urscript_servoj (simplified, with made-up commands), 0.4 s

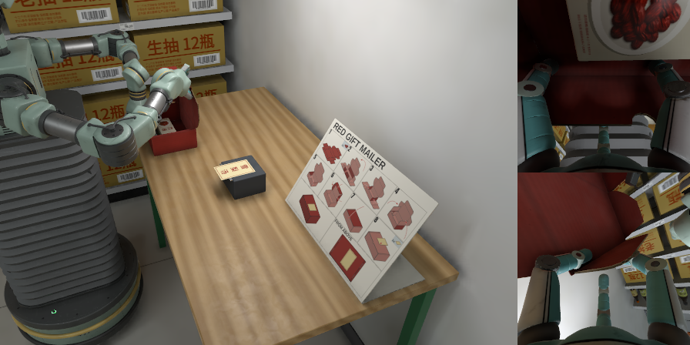R joints 81 52 -73 108 -83 40 115, 555 -83 246, 37 85 -37, -39 50 77, 43, tips 0 -28 145, 21 19 145, -29 17 146. L joints 86 18 -97 110 -123 101 1, 396 25 19, -8 0 -100, 50 -87 -4, 138, tips 0 77 147, 67 -39 146, -66 -38 147. Torso joints 310. Base. Camera 258 -1447 828, 33 75 -58, 92 -40 0
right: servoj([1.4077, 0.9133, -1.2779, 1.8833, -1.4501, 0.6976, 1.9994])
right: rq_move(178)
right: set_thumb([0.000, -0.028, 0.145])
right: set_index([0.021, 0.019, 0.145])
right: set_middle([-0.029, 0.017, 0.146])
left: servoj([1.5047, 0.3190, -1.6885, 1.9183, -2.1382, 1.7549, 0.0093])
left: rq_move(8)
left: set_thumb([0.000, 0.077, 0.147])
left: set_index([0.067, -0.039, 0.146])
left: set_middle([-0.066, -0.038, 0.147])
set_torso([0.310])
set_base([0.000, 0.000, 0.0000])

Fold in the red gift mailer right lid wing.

right: servoj([1.3660, 0.9276, -1.2773, 1.9099, -1.4950, 0.6632, 1.6631])
right: rq_move(255)
right: set_thumb([0.000, -0.004, 0.136])
right: set_index([-0.007, -0.004, 0.129])
right: set_middle([0.004, -0.003, 0.130])
left: servoj([1.4795, 0.3196, -1.6954, 1.8766, -2.1113, 1.7423, -0.0380])
left: rq_move(35)
left: set_thumb([0.000, 0.072, 0.148])
left: set_index([0.063, -0.028, 0.149])
left: set_middle([-0.065, -0.038, 0.147])
set_base([0.000, 0.000, -0.0002])
